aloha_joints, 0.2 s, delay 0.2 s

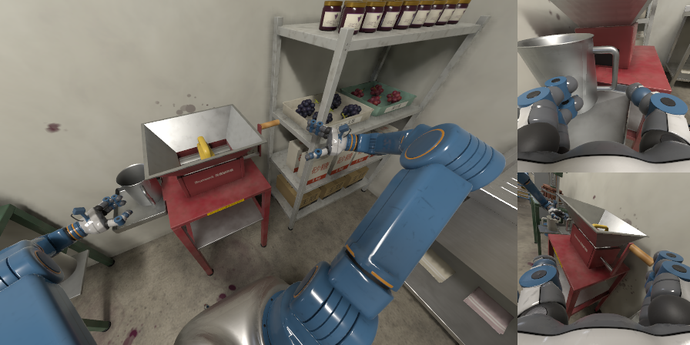R joints 71 29 20 86 59 89 -55, 431 -449 985, 62 78 -7, 76 -58 31, 115, tips 0 -72 116, 15 70 117, -15 70 117. L joints 22 70 -25 53 85 97 -43, 611 267 791, 34 -94 -9, -94 -34 0, 57, tips 0 39 116, 15 -41 118, -15 -39 118. Torso joints 25. Camera 52 -37 1361, 62 -32 -72, -46 -89 0
[0.391, 1.229, -0.437, 0.925, 1.485, 1.696, -0.754, 0.50, 0.000, 0.039, 0.116, 0.015, -0.041, 0.118, -0.015, -0.039, 0.118, 1.233, 0.500, 0.354, 1.493, 1.027, 1.558, -0.954, 1.00, 0.000, -0.072, 0.116, 0.015, 0.070, 0.117, -0.015, 0.070, 0.117, 0.025]

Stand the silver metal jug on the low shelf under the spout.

[0.342, 1.174, -0.435, 1.081, 1.467, 1.670, -0.841, 0.25, 0.000, 0.026, 0.116, 0.015, -0.023, 0.118, -0.015, -0.027, 0.118, 1.232, 0.500, 0.354, 1.494, 1.027, 1.557, -0.954, 1.00, 0.000, -0.072, 0.116, 0.015, 0.070, 0.117, -0.015, 0.070, 0.117, 0.025]
